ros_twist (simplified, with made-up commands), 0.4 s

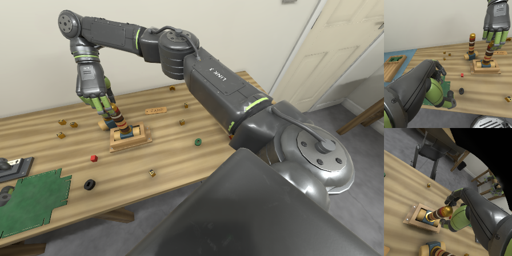R 516 -73 202, 0 0 -100, -87 50 0, 42, tips 15 18 124, 24 75 125, 7 76 125, -10 40 66, -21 39 59. L 403 175 236, 0 -39 -92, -100 1 -1, 29, tips 16 -16 107, 16 -77 108, 6 -44 74, -10 -40 66, -21 -39 59. Base. Head -41 53. Camera 78 -47 548, 45 -40 -80, -66 -75 0

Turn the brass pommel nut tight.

right_twist: {linear: {x: 0.000, y: 0.000, z: 0.000}, angular: {x: 0.00, y: 0.00, z: 0.00}}
right_gripper: {position: 0.032}
right_thumb: {thumb_x: 0.000, thumb_y: 0.011, thumb_z: 0.000}
right_index: {index_x: 0.000, index_y: -0.012, index_z: 0.000}
right_middle: {middle_x: 0.000, middle_y: -0.018, middle_z: 0.000}
right_ring: {ring_x: 0.000, ring_y: 0.000, ring_z: 0.000}
right_little: {little_x: 0.000, little_y: 0.000, little_z: 0.000}
left_twist: {linear: {x: 0.000, y: 0.000, z: 0.000}, angular: {x: 0.00, y: 0.00, z: 0.00}}
left_gripper: {position: 0.030}
left_thumb: {thumb_x: 0.000, thumb_y: 0.000, thumb_z: 0.000}
left_index: {index_x: 0.000, index_y: 0.000, index_z: 0.000}
left_middle: {middle_x: 0.000, middle_y: 0.000, middle_z: 0.000}
left_ring: {ring_x: 0.000, ring_y: 0.000, ring_z: 0.000}
left_little: {little_x: 0.000, little_y: 0.000, little_z: 0.000}
cmd_vel: {linear: {x: 0.000, y: 0.000}, angular: {z: 0.000}}
head: {pan: 0.00, tilt: 0.00}
